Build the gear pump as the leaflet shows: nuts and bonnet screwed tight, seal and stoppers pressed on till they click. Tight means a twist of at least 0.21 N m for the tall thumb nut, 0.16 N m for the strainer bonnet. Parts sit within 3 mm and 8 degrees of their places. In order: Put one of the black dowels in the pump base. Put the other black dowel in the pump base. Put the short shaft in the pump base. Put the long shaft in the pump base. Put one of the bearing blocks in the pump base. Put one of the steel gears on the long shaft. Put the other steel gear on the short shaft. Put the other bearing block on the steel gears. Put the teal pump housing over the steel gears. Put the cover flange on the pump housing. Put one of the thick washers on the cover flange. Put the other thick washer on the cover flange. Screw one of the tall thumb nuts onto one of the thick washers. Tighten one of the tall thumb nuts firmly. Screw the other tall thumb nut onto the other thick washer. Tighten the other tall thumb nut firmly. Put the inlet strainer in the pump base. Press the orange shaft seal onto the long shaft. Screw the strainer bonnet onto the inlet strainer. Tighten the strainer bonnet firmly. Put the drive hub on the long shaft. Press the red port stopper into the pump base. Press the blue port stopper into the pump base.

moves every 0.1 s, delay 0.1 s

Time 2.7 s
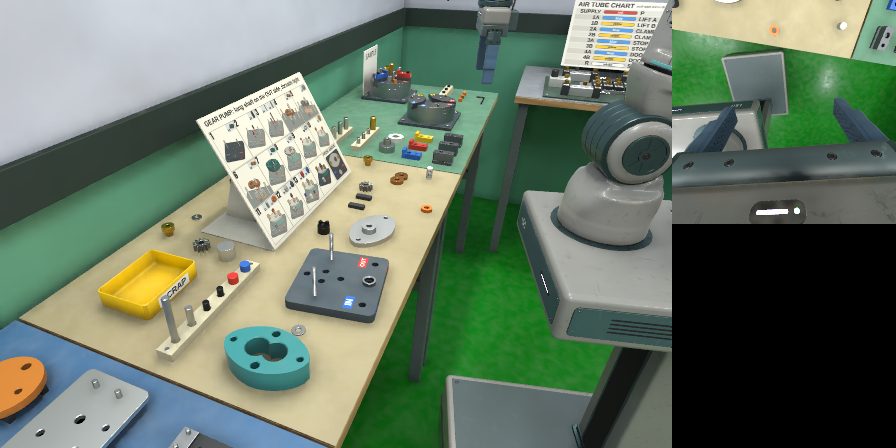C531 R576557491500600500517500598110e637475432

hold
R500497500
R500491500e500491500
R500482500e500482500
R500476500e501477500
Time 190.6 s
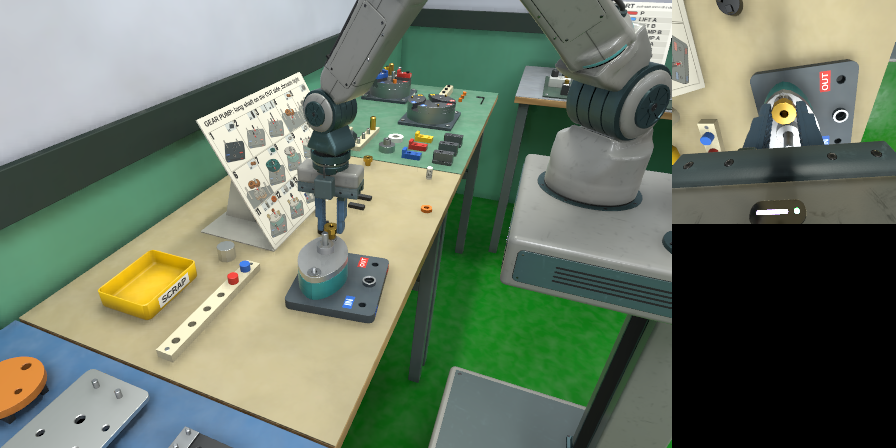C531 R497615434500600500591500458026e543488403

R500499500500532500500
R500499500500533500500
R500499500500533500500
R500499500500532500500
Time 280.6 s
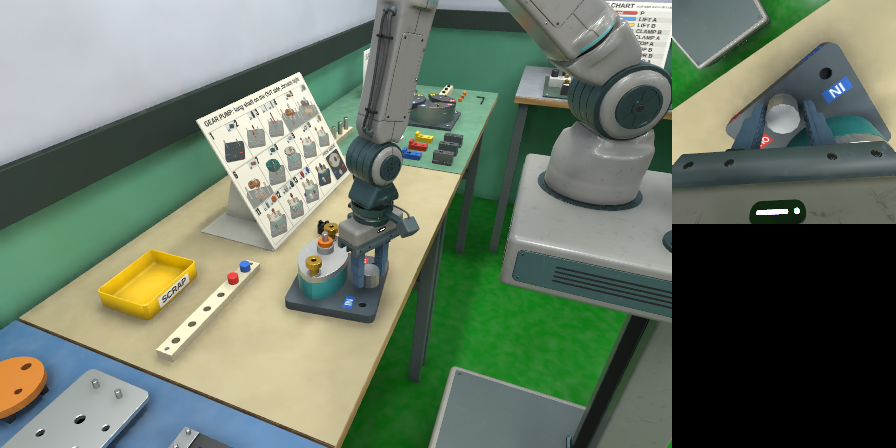C531 R514629415500600500423500436042e539487427

hold
R500500500500509500483
R500500500500520500500
R500500499500536500500e501499486
R500500500500550500500
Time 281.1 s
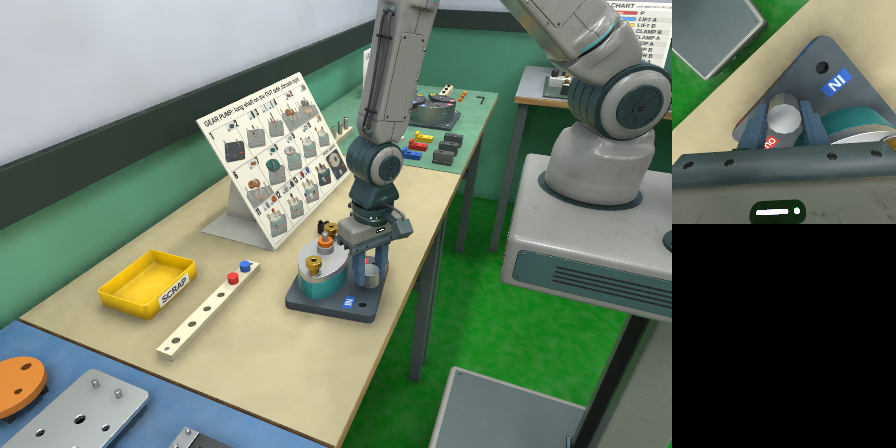C531 R514629415500600500405500469034e539487424

R500500500500557500500
R500500500500558500500
R500500500500558500500
R500500500500558500500
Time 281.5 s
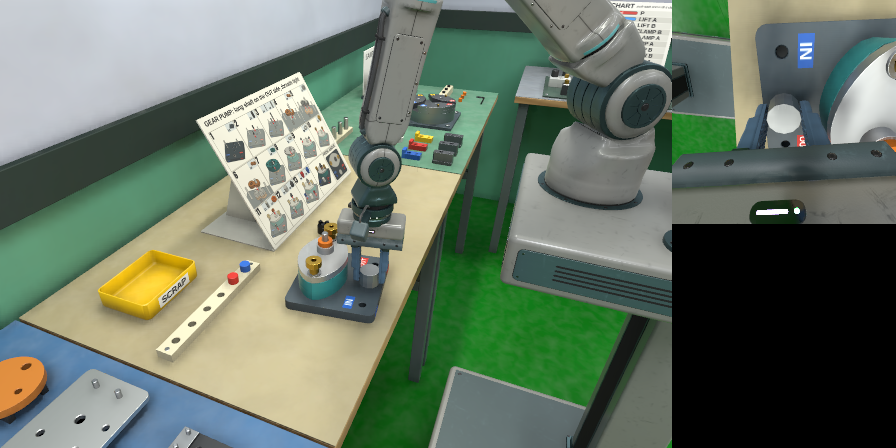C531 R514630415500600500409500541034e540486418

R500500500500558500500
R500500500500558500500
R500500500500558500500
R500500500500558500500
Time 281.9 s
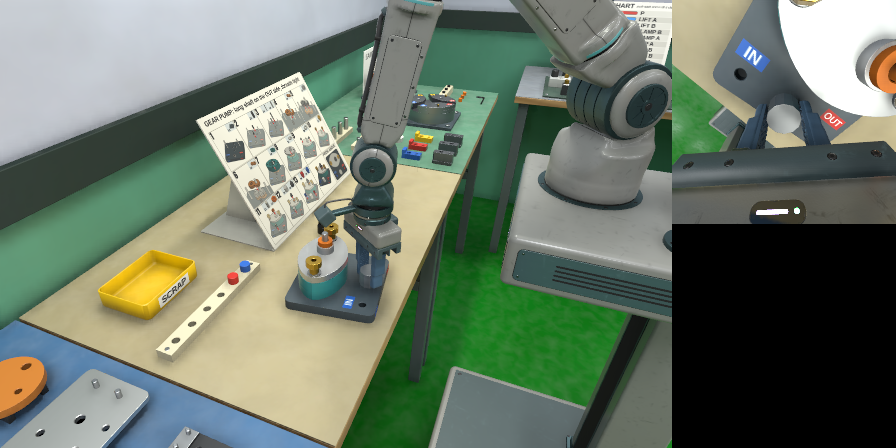C531 R514630415500600500471500596034e541487413

R500500500500558500500e504503479
R500500500500558500500
R500500500500558500500
R500500500500558500500
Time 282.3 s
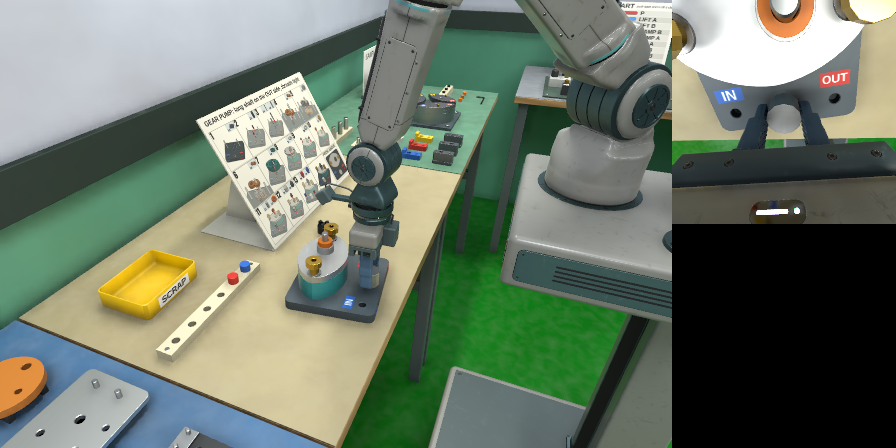C531 R514630415500600500553500585034e542488404

R500500500500558500500
R500500500500558500500
R500500500500558500500
R500500500500558500500
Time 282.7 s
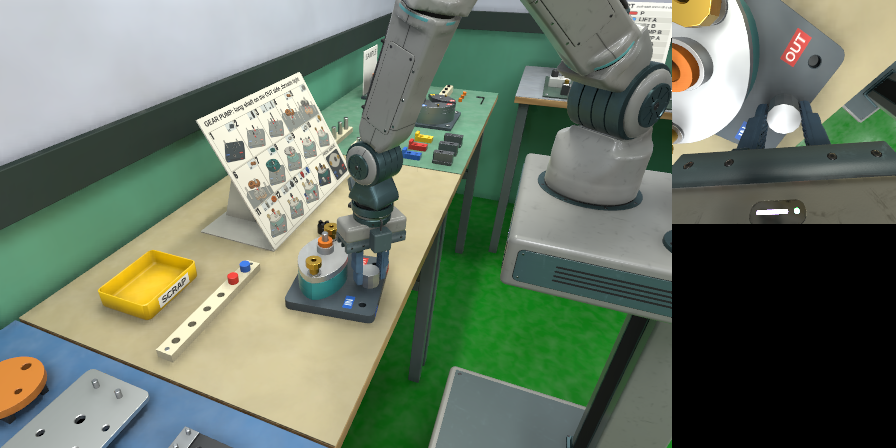C531 R515630415500600500599500517034e544490395

R500500500500558500500
R500500500500558500500e506511474
R500500500500558500500
R500500500500558500500
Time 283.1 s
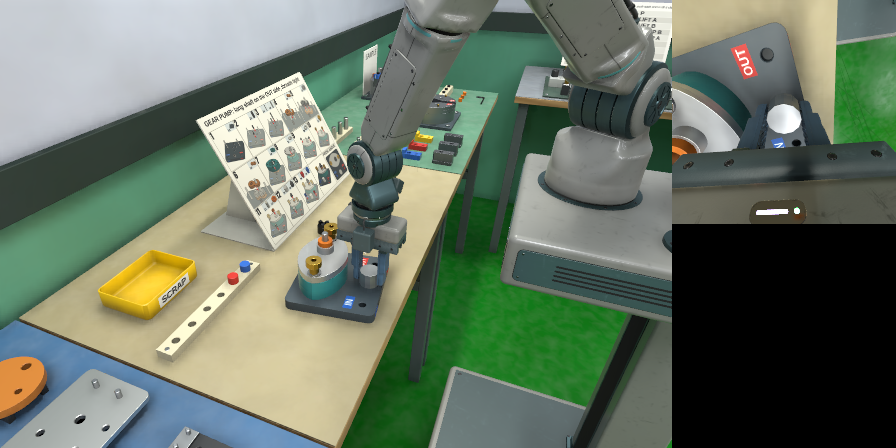C531 R515630415500600500571500429034e546494385

R500500500500559500500
R500500500500556500500
R500500500500544500500
R500500500500527500514e503506490
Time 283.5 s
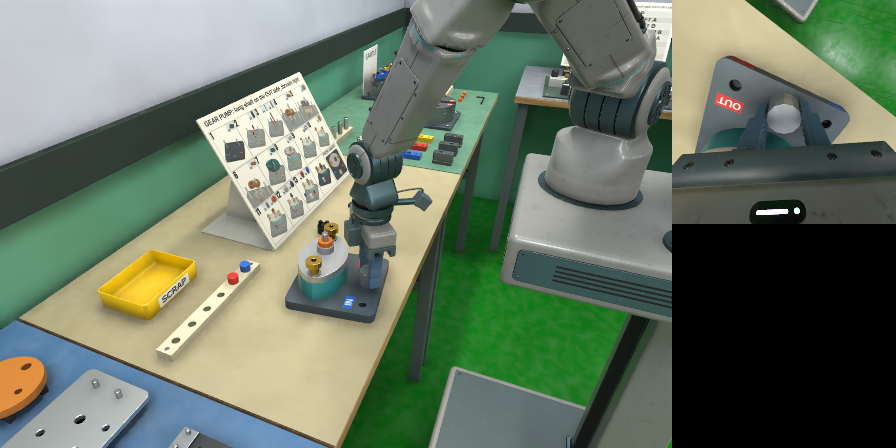C531 R515630415500600500508500400040e548498379

R500500500500505500508
R500500500500486500500
R500500501500466500500
R500500501500451500500
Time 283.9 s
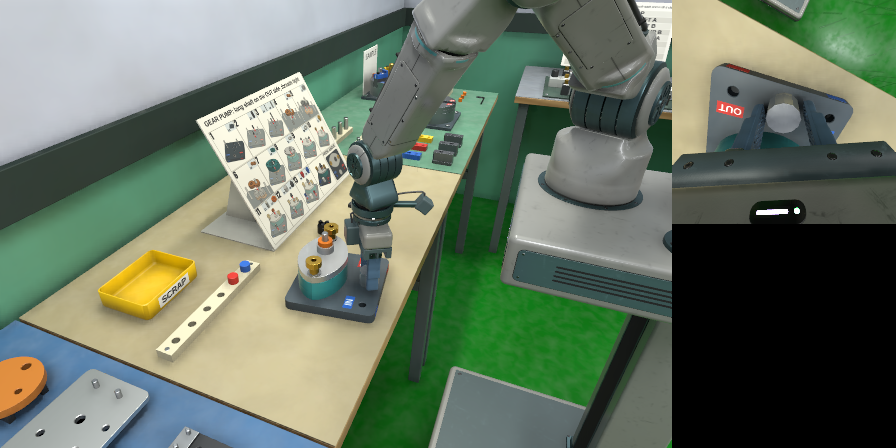C531 R514630415500600500536500407042e548497380

R500500500500443500500e496491515
R501500500501442500500
R500500500500442500500
R500500500500442500500
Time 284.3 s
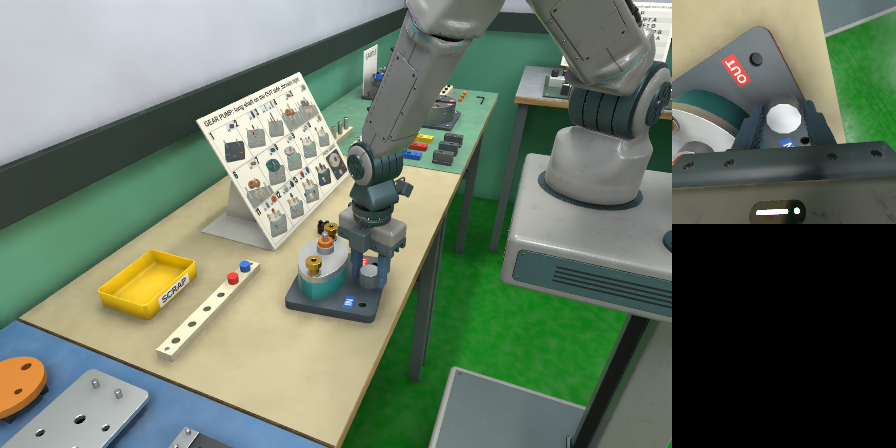C531 R515630415500600500589500455042e546493387

R500500501500443500500
R500499500500443499500
R500499500500442499500e496494519
R500500500500442500500
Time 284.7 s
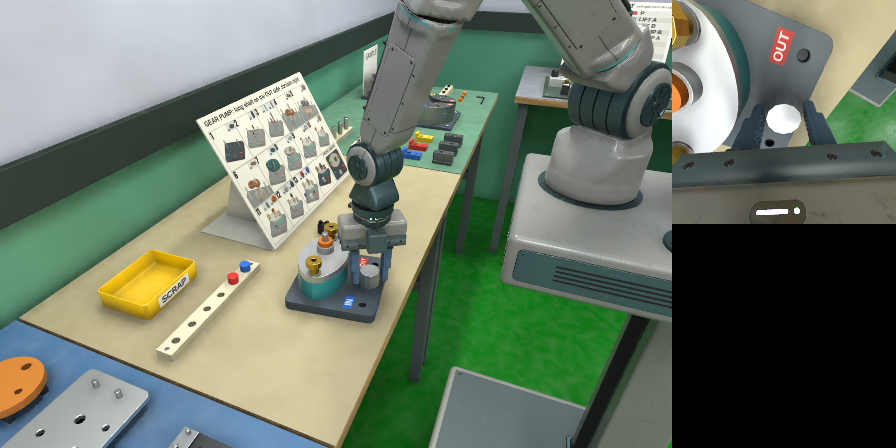C531 R514630415500600500589500546042e544490397

R501500500500443500500
R500500500500443500500
R500500500500443500500
R500500500500443500500
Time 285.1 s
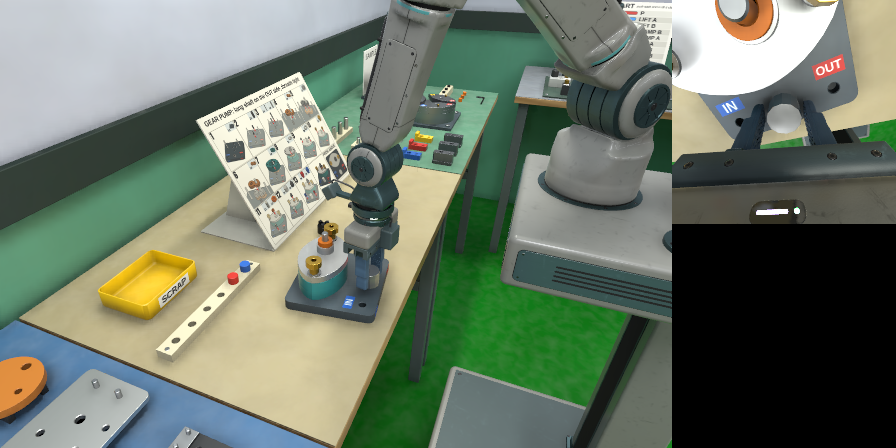C531 R514630415499600500535500594042e542488406

R500500500500443499500
R500500500500443499500
R500500500500443500500
R500499500500443500500
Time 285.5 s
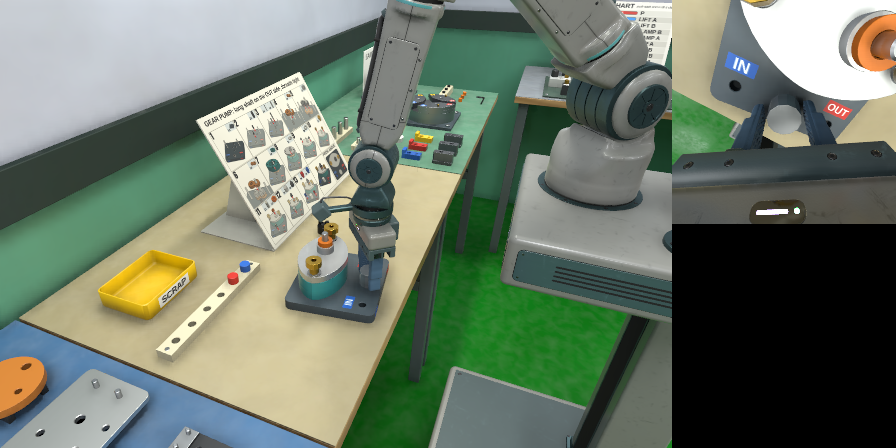C531 R514630415500600500445500583042e540487414

R500499500500443500500
R500500500500443500500
R501501500500443500500
R501500500500443500500e498500509
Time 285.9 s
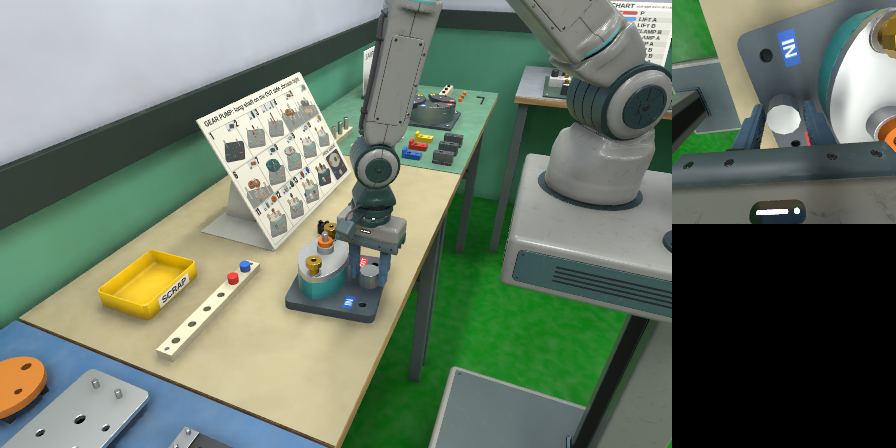C531 R514630415500600500403500525042e540487420

R500500500500443500500
R500500500500443500500
R500500500500443500500
R500500500500445500500
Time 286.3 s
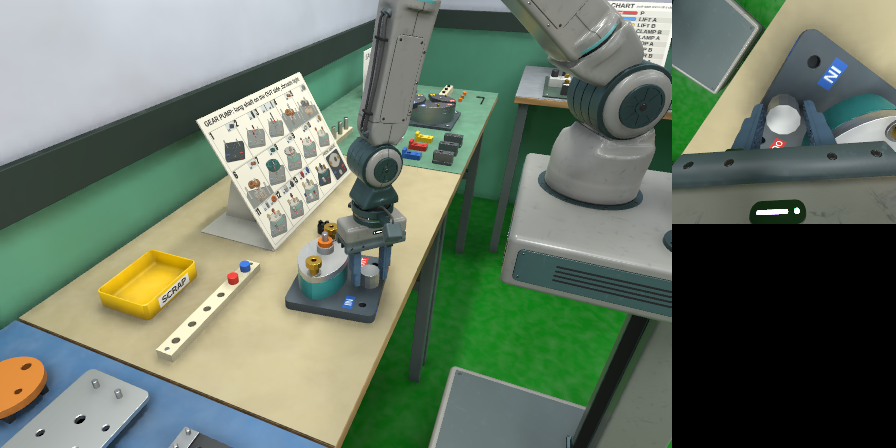C531 R514630415500600500422500437042e539487424

R500500500500457500500
R500500500500472500500
R500499500500486500500
hold
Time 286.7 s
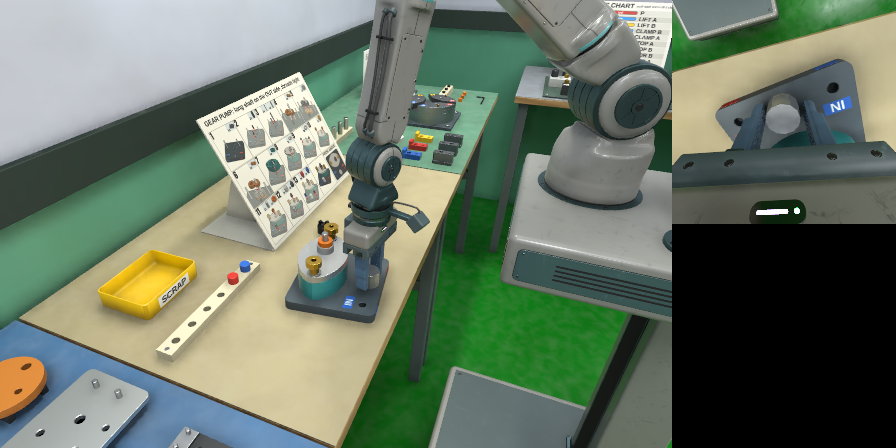C531 R514630414500600500450500413042e538487428

hold
hold
R500500500500509500482
R500500500500520500500
R500500500500536500500
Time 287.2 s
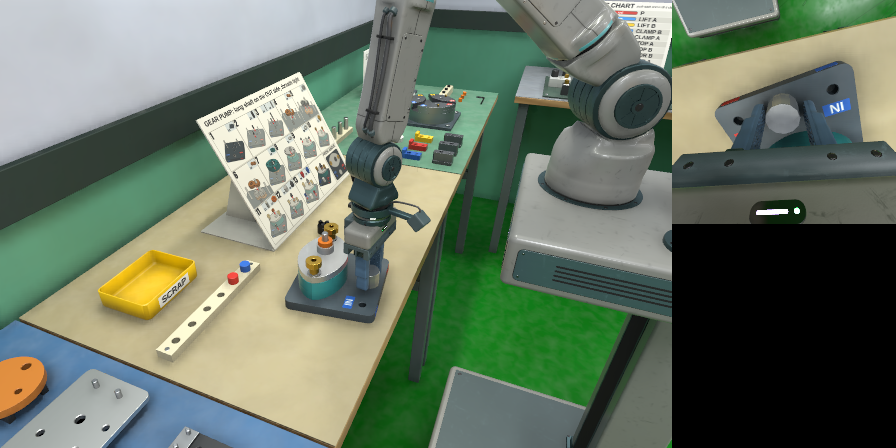C531 R514630415500600500439500421035e538487427

R500500499500549501500
R500500500500555501500
R500500500500556500500
R500500500500557500500
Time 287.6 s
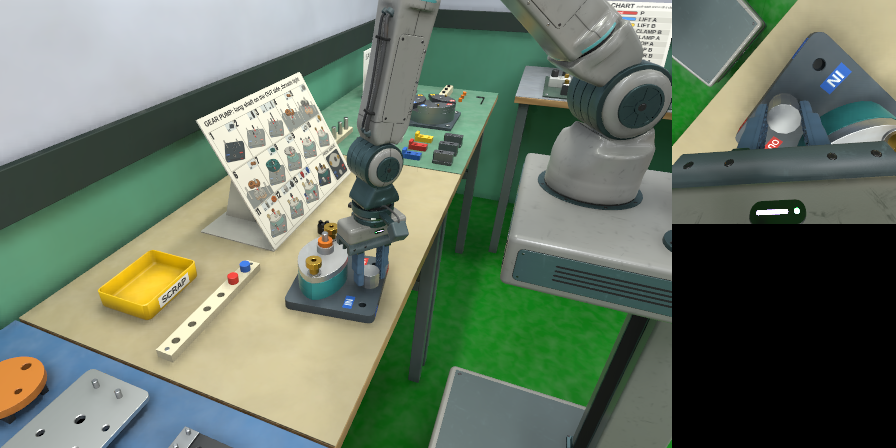C531 R514630415500600500401500483034e539487422

R500500500500557501500
R500500500500556500500
R500500500500556500500
R500500500500556501500e503501483
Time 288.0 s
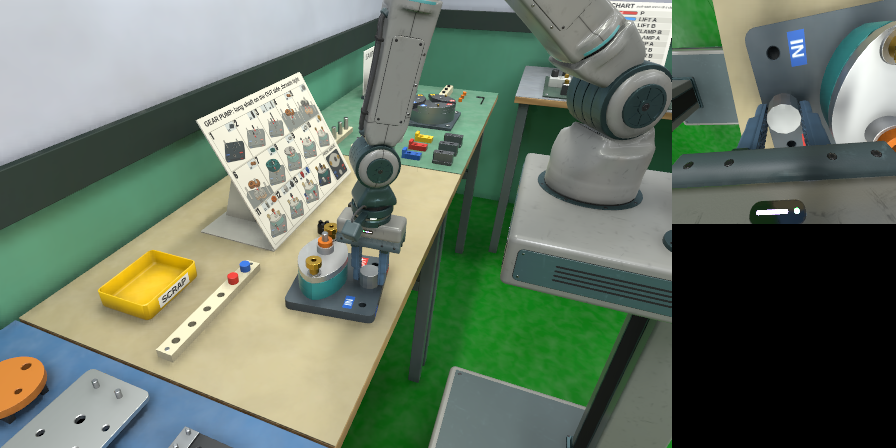C531 R514630415500600500415500553034e540487417

R500500500500556501500
R500500500500556501500
R500500500500556501500
R500500500500555500500
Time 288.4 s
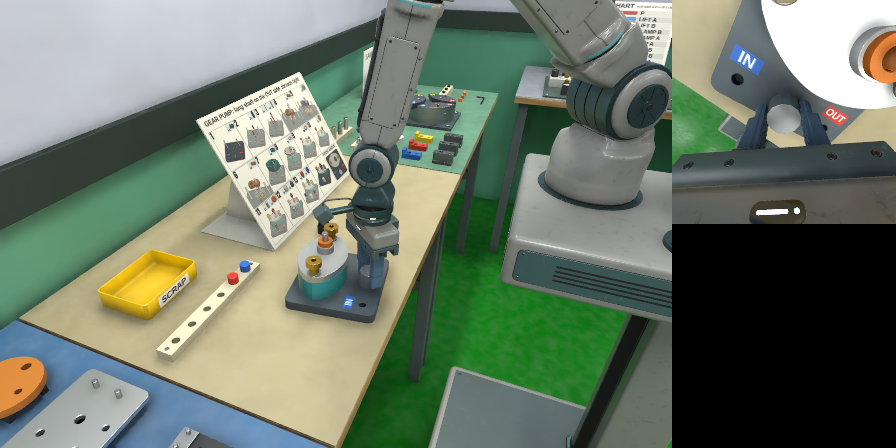C531 R514630415500600500481500598034e541487410

R500500500500555500500
R500500500500556500500
R500500500500556500500
R500500500500556500500e506506474
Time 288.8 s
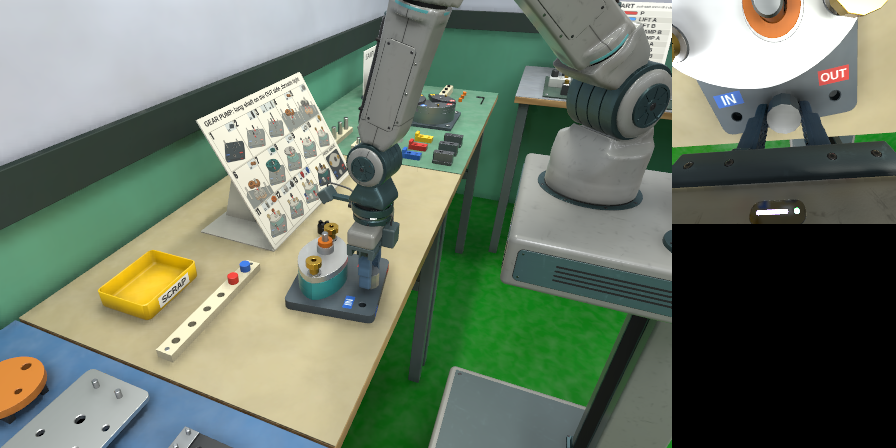C531 R514630415500600500558500581034e542488403

R500500500500554500500
R500500500501546500500
R500500500500538500500
R500499500500533500500
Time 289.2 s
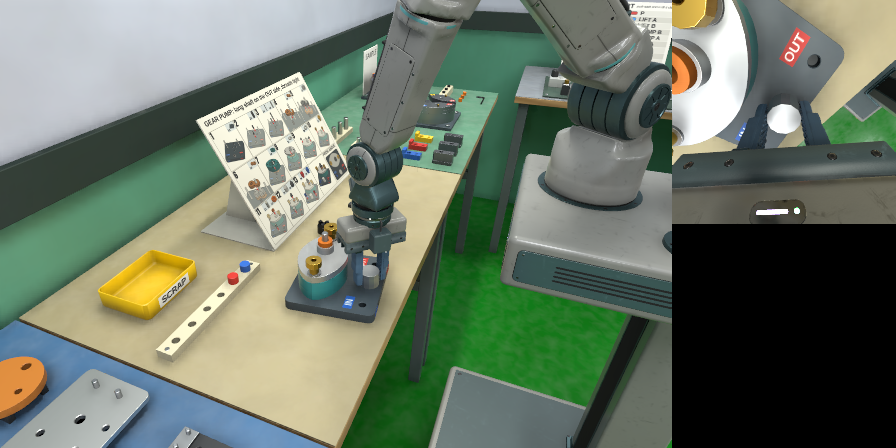C531 R515630415500600500597500522034e544491394

R500499500500532500500
R500499500500532500500
R500499500500532500500
R500499500500533500500
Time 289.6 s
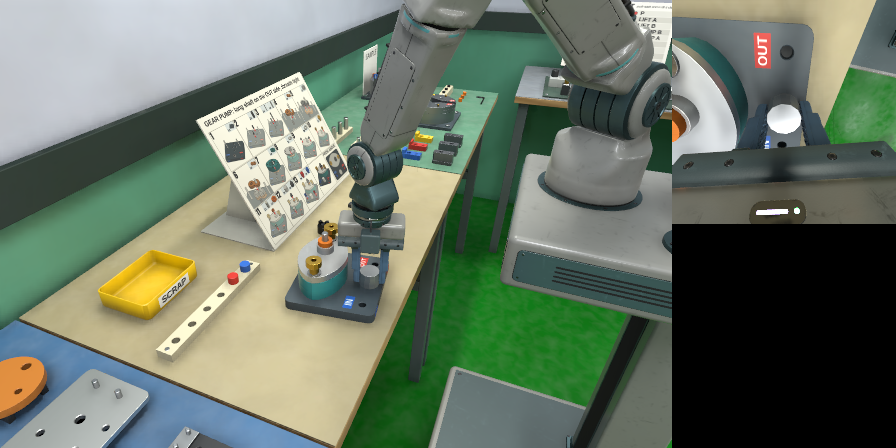C531 R515630415500600500596500471034e545493389

R500499500500532500500
R500499500500524500500
R500500501501516500500
R500500500500497500500
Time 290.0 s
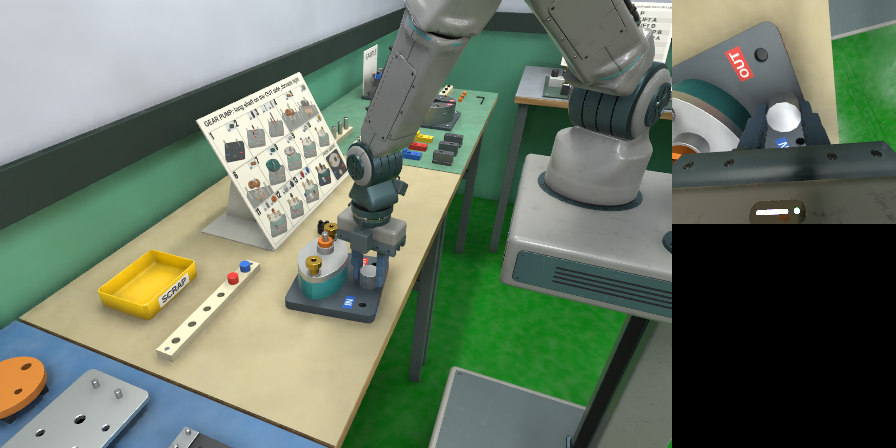C531 R514630414500600500581500441035e546494386

hold
hold
hold
hold
R501500501500507500500
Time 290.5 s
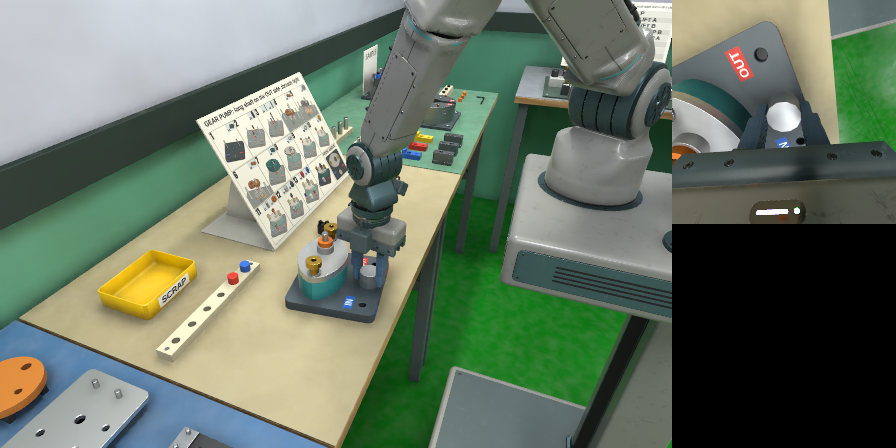C531 R514630414500600500584500446034e546494386

R501500501500513500500
R501500500500512500500
R500500500500507500500
hold
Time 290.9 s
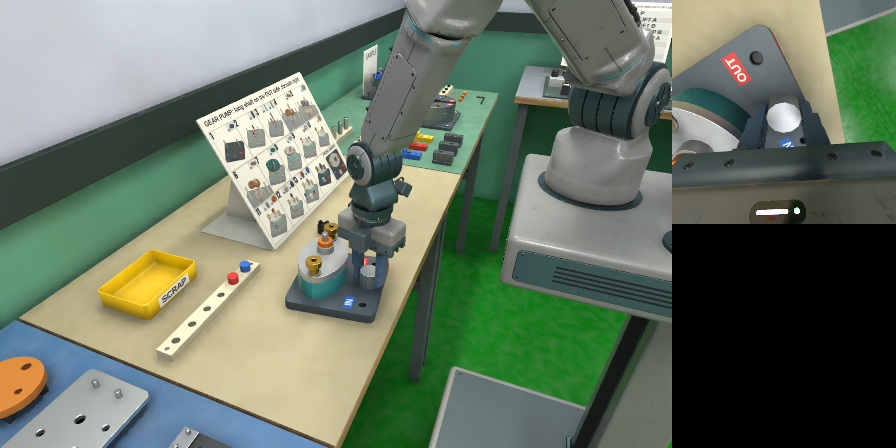C531 R514630414500600500578500437034e546494386

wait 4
R501499501
hold
hold
R501499501500502500514
R501499501500502500507
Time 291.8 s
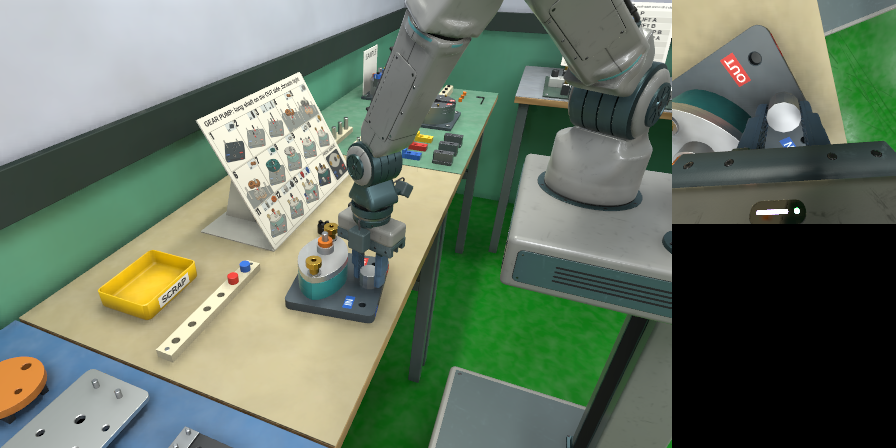C531 R514630415500600500577500436048e546494386

hold
hold
hold
hold
R500495500
